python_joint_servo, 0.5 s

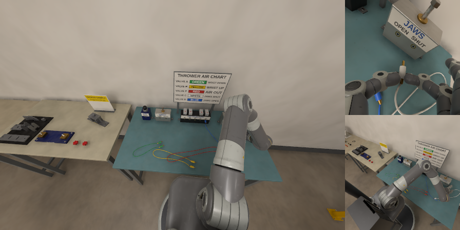R joints 10 69 -43 104 105 79 -100, 631 -346 75, 75 6 -66, 42 -81 40, 5, tips 0 -16 159, 30 96 176, 0 13 161, -30 95 177. Torso joints 869. Base. Head 6 49. Camera 18 164 916, 66 7 -75, 10 -99 0
arm.servo_j([0.177, 1.205, -0.745, 1.813, 1.825, 1.375, -1.752])
arm.gripper.move(0.005)
arm.move_thumb(0.000, -0.016, 0.159)
arm.move_index(0.030, 0.096, 0.176)
arm.move_middle(0.000, 0.013, 0.161)
arm.move_ring(-0.030, 0.095, 0.177)
torso.move(0.869)
base.move(0.000, 0.000, 0.000)
head.move(0.102, 0.851)

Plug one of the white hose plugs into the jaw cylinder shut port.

arm.servo_j([-0.016, 1.207, -0.730, 1.912, 2.345, 1.074, -1.614])
arm.gripper.move(0.000)
arm.move_thumb(0.000, 0.004, 0.145)
arm.move_index(0.030, 0.095, 0.176)
arm.move_middle(0.000, -0.019, 0.137)
head.move(0.100, 0.851)
